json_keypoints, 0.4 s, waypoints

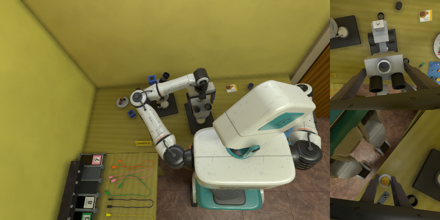R 224 -18 72, -9 15 -98, 86 50 0, 36. L 398 116 256, 1 0 -100, 18 -98 0, 115. Base. Camera -135 156 1240, 45 15 -88, 2 -99 -16
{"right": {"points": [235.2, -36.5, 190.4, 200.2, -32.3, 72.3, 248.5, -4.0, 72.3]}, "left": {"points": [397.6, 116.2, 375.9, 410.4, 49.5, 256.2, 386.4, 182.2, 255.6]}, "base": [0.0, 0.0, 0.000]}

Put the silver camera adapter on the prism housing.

{"right": {"points": [246.3, -29.4, 209.0, 227.3, -16.4, 90.8, 244.6, -6.5, 90.8]}, "left": {"points": [411.4, 146.5, 430.3, 440.6, 83.0, 311.8, 384.9, 205.8, 309.0]}}
